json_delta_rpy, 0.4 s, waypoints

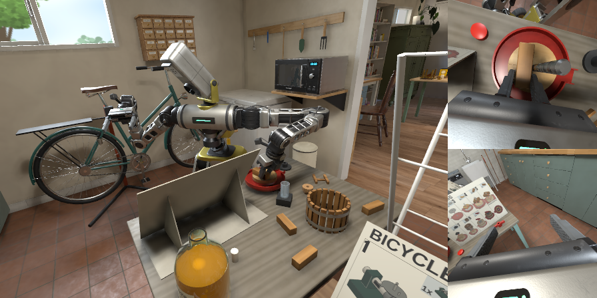R 304 -337 295, 85 34 -41, 35 -93 -3, 110. L 199 309 74, -26 -32 -91, -77 63 0, 33. Base. Camera 1074 446 570, -87 -32 -39, -32 95 -6

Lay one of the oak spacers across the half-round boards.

{"right": {"position": {"x": 0.1, "y": 0.0, "z": 0.0}}, "left": {"position": {"x": 0.6, "y": -0.1, "z": -0.1}, "rotation": {"roll": 0.1, "pitch": 0.0, "yaw": 0.0}, "grip": 0.20}}
